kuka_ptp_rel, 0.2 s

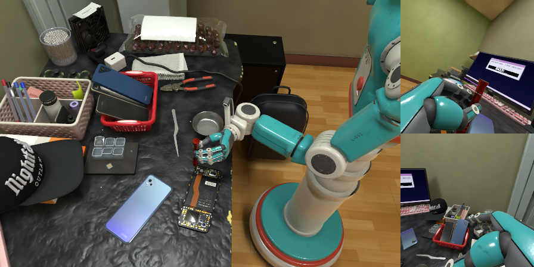R joints 84 44 -37 91 -89 71 -128, 422 -96 344, -5 79 -61, 99 10 5, 63, tips 10 -8 81, 14 69 82, 3 70 83, -8 70 80, -19 69 68. L joints 20 7 -24 80 94 89 -12, 394 234 95, 85 52 -3, 50 -83 -26, 6, tips 13 -26 81, 13 -42 84, 2 -40 83, -8 -38 80, -14 -26 40. Torso joints 298. Camera 300 585 632, 15 -59 -80, -96 -27 2

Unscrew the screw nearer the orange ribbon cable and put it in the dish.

R: PTP_REL {A1 -0.07, A2 0.10, A3 0.03, A4 0.21, A5 0.01, A6 -0.03, A7 0.10}
L: PTP_REL {A1 -1.75, A2 3.08, A3 -1.82, A4 5.29, A5 2.39, A6 -1.41, A7 -1.87}
L: GRIP(0.0)
